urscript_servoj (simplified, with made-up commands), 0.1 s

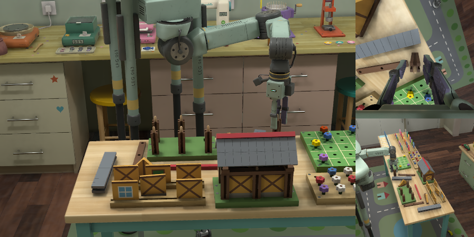R joints -86 98 84 115 80 92 113, 616 199 81, 0 0 -100, -60 80 0, 41. Torso joints 585. Base. Camera 2012 -675 831, -85 32 -41, 37 93 -3
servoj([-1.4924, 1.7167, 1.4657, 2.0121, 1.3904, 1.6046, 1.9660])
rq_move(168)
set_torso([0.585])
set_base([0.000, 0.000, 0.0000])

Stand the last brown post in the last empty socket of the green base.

servoj([-1.4933, 1.7070, 1.4806, 2.0180, 1.4068, 1.5934, 1.9646])
rq_move(193)
